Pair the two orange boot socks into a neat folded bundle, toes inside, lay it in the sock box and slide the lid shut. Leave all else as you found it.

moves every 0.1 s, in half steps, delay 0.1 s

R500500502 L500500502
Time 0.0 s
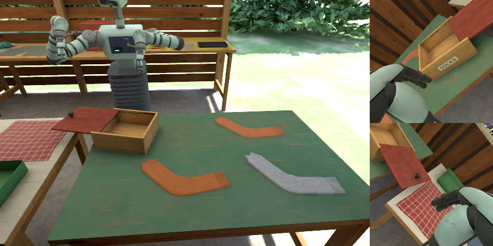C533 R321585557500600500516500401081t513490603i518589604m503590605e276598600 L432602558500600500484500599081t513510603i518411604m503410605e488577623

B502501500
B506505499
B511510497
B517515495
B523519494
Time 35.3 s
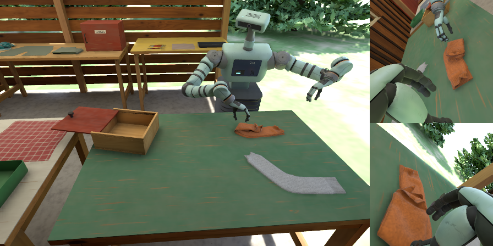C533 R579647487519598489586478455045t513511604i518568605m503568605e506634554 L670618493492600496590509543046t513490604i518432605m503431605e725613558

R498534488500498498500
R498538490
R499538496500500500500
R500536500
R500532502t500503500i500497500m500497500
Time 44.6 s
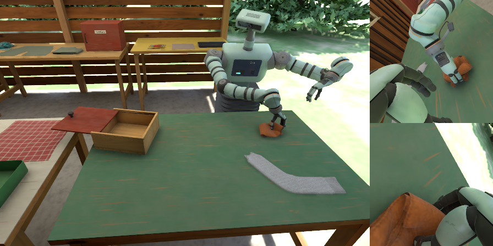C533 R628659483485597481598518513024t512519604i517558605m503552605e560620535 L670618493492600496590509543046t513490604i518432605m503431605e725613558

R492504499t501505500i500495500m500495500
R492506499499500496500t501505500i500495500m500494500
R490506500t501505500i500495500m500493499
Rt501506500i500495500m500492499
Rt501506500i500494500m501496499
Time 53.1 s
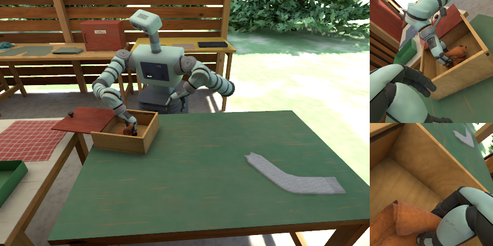C533 R433652463490599504592511463008t510523605i516543605m503544605e376619528 L490618461491600498597509523046t513490604i518432605m503431605e559613512

R517516495t504511497i501497499m500500499
R508506499t503500499i501510501m500511500
R504502501t502493500i500518500m500513500
R502500502t502490500i500518500m500517500
R504500499t501490500i500514499
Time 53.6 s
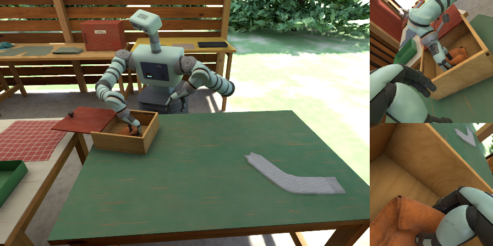C533 R436655461490599504592510463022t512521604i518555606m503555605e380620527 L490618461491600498597509523046t513490604i518432605m503431605e559613512

R504500499t501492500i500506499m500506500
R502500502
R502500502
R504500501
R504500499t501500500
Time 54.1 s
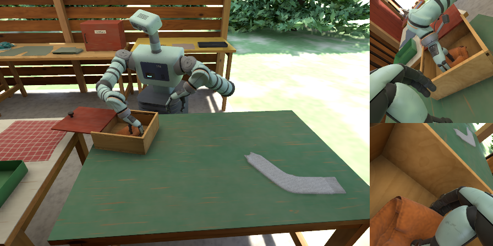C533 R438655461490599504592510463039t513512604i518564605m503564606e382620527 L490618461491600498597509523046t513490604i518432605m503431605e559613512

R504500499
R504500501t500502500
R502500502
Rt500503500
Rt500503500
Rt500503500
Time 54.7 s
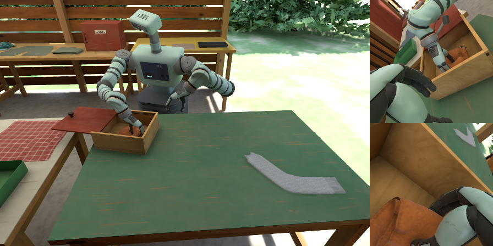C533 R439655460490599504592510463038t513513605i518564605m503564606e383619526 L490618461491600498597509523046t513490604i518432605m503431605e559613512

Rt500503500
hold
R498498502
R498490502
R500476502
R498456502500502498500
R494438503t499500500
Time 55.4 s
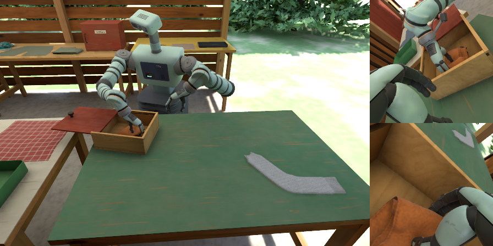C533 R439651460490599504592510462036t513516605i518564605m503564606e383618526 L490618461491600498597509523046t513490604i518432605m503431605e559613512

R485428507
R471424509500498498500t500503500i500498500m500497500
R452424514500496498500t500505500i500496500m500494500
R436430517500496498500i500496500
R424440519500494498500t500505500i500496500m500494500
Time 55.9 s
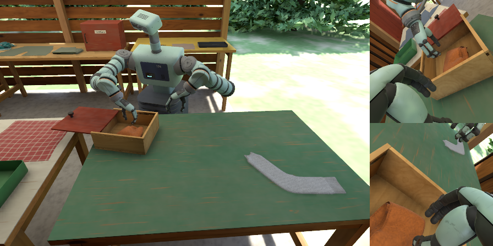C533 R432633462492600503592509463031t513518605i518562605m503561606e376609525 L490618461491600498597509523046t513490604i518432605m503431605e559613512

R414456521500494498500t500504500i500496500m500494500
R406472520499494496500t500504500i500496500m500494500
R400486521499494496500t500504500i500496500m500494500
R396494522500494498500t500504500i500496500m500494500
R394496522500494498500t500505500i500496500m500494500
